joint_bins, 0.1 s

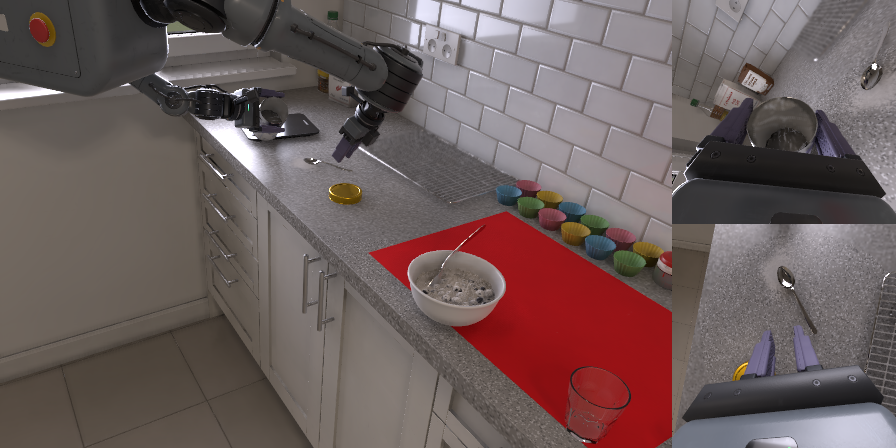R joints 50 46 -58 70 -68 2 -154, 552 -274 981, 11 49 -87, 97 -24 -1, 29. L joints 59 19 -110 78 31 -29 -172, 621 -54 1025, 82 -51 -26, -43 -25 -87, 82. Torso joints 671. Base. Camera -719 -775 1581, 80 32 -51, 40 -92 5

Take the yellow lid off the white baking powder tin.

143 115 109 103 125 143 110 78 128 128 128 128 128 128 128 198 128 128 128 128
